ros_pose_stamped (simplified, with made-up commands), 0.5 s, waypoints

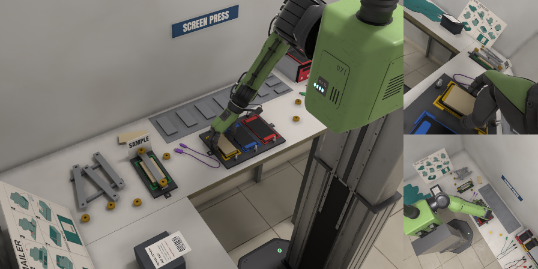R 91 -435 34, 0 0 -100, 100 1 0, 58, tips 14 10 124, 24 83 126, 7 83 125, -10 40 64. Base. Camera 710 445 1128, -36 -61 -70, -86 52 -1
pose: {position: {x: 0.0911, y: -0.4353, z: 0.0336}, orientation: {x: -0.703, y: -0.711, z: 0.000, w: 0.001}}
gripper: {position: 0.0578}
thumb: {thumb_x: 0.0145, thumb_y: 0.0103, thumb_z: 0.1240}
index: {index_x: 0.0238, index_y: 0.0833, index_z: 0.1256}
middle: {middle_x: 0.0069, middle_y: 0.0830, middle_z: 0.1253}
ring: {ring_x: -0.0098, ring_y: 0.0402, ring_z: 0.0635}
base: {forward: 0.0000, left: 0.0000, turn_left: 0.000}

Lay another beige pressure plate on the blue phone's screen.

pose: {position: {x: 0.0971, y: -0.4404, z: 0.0488}, orientation: {x: -0.713, y: -0.701, z: 0.001, w: 0.024}}
gripper: {position: 0.0581}
thumb: {thumb_x: 0.0146, thumb_y: 0.0100, thumb_z: 0.1240}
index: {index_x: 0.0237, index_y: 0.0831, index_z: 0.1256}
middle: {middle_x: 0.0068, middle_y: 0.0833, middle_z: 0.1254}
ring: {ring_x: -0.0098, ring_y: 0.0402, ring_z: 0.0658}
